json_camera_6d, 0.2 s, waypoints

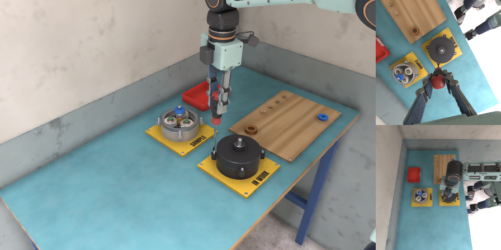R 79 -60 882, 0 80 60, 48 53 -70, 31. Base. Camera 1583, -1 -80 -60
{"arm": {"position": [0.079, -0.060, 0.882], "rotation": [0.875, -0.290, 0.388, 0.484, 0.526, -0.699], "gripper": 0.031}, "base": [0.000, 0.000, 0.000]}

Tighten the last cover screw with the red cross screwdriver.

{"arm": {"position": [0.079, -0.062, 0.883], "rotation": [0.539, -0.506, 0.673, 0.842, 0.324, -0.431], "gripper": 0.000}, "base": [0.000, 0.000, 0.000]}
